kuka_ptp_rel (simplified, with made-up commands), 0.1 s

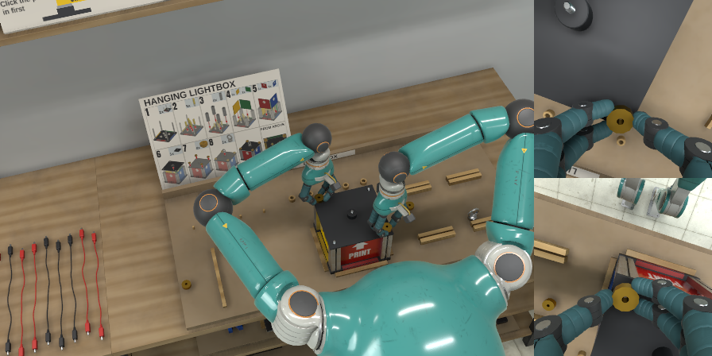R joints 155 60 -96 130 -57 73 163, 328 -60 161, 0 0 -100, -35 94 0, 16, tips 0 -17 145, 12 16 146, -12 17 147. L joints 120 56 -63 105 -76 102 -170, 466 85 161, 0 0 -100, -35 94 0, 16, tips 0 16 145, 12 -17 146, -12 -17 146. Torso joints 362. Base. Camera -558 350 1549, 63 -8 -77, -22 -97 -8

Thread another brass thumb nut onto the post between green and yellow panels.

R: PTP_REL {A1 -0.36, A2 0.10, A3 0.59, A4 -0.06, A5 -0.05, A6 0.43, A7 -2.39}
R: GRIP(1.7)
R: SET_thumb({thumb_x 0.0, thumb_y -3.0, thumb_z 2.0})
R: SET_index({index_x 0.0, index_y 3.0, index_z 1.0})
R: SET_middle({middle_x 0.0, middle_y 2.1, middle_z 0.8})
L: PTP_REL {A1 0.20, A2 0.03, A3 -0.10, A4 -0.08, A5 0.15, A6 -0.01, A7 2.47}
L: GRIP(1.6)
L: SET_thumb({thumb_x 0.0, thumb_y 4.0, thumb_z 2.0})
L: SET_index({index_x 0.0, index_y -3.0, index_z 1.0})
L: SET_middle({middle_x 0.0, middle_y -2.0, middle_z 1.0})
